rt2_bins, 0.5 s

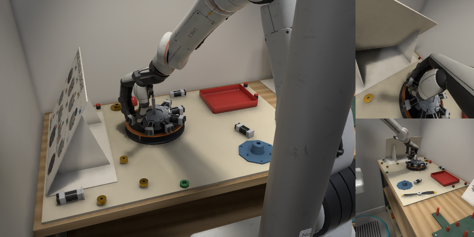R 663 207 97, 2 12 -99, 90 43 7, 19, tips 21 47 176, 34 87 178, 9 87 177, -14 61 79, -31 59 72. Base. Camera -245 325 628, 82 -24 -52, -29 -96 -2

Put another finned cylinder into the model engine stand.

0 128 129 125 126 128 137 248 128 130 128 128 126 128 128 127 128 128 128 128 128 128 128 128 128 128
